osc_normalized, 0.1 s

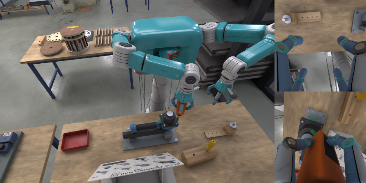R 453 16 348, 1 -1 -100, 91 -41 1, 35, tips 0 -23 122, 24 0 122, 0 25 122, -24 0 122. L 393 239 324, 0 0 -100, 71 -71 0, 85, tips 0 50 124, 49 0 123, 0 -49 123, -49 0 123. Base. Camera 895 -209 962, -68 1 -73, 7 100 -5

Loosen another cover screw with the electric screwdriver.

[0.000, 0.000, 0.000, 0.000, 0.000, 0.000, 0.68, 0.000, 0.000, 0.000, 0.000, 0.000, 0.000, 0.000, 0.000, 0.000, 0.000, 0.000, 0.000, 0.000, 0.000, 0.000, 0.000, 0.000, 0.000, -0.36, 0.000, 0.000, 0.000, 0.000, 0.000, 0.000, 0.000, 0.000, 0.000, 0.000, 0.000, 0.000, 0.000, 0.000, 0.000]
